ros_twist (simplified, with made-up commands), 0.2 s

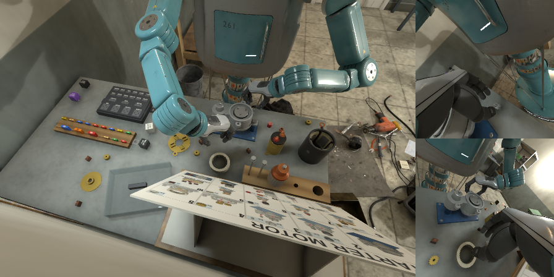R 535 5 132, 0 0 -100, -63 78 0, 35, tips 15 22 124, 21 72 125, 4 72 125. L 297 101 58, -2 -4 -100, 36 93 -5, 28, tips 15 -25 124, 24 -68 125, 7 -68 125. Base. Camera 847 83 668, -49 -16 -85, -26 97 -4

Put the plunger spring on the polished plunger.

right_twist: {linear: {x: 0.000, y: 0.000, z: 0.000}, angular: {x: 0.00, y: 0.00, z: 0.00}}
right_gripper: {position: 0.036}
right_thumb: {thumb_x: 0.000, thumb_y: 0.000, thumb_z: 0.000}
right_index: {index_x: 0.000, index_y: 0.000, index_z: 0.000}
right_middle: {middle_x: 0.000, middle_y: 0.000, middle_z: 0.000}
left_twist: {linear: {x: 0.000, y: 0.000, z: -0.073}, angular: {x: 0.00, y: 0.00, z: 0.00}}
left_gripper: {position: 0.024}
left_thumb: {thumb_x: 0.004, thumb_y: -0.012, thumb_z: 0.000}
left_index: {index_x: 0.000, index_y: 0.006, index_z: 0.000}
left_middle: {middle_x: 0.000, middle_y: 0.005, middle_z: 0.001}
cmd_vel: {linear: {x: 0.000, y: 0.000}, angular: {z: 0.00}}
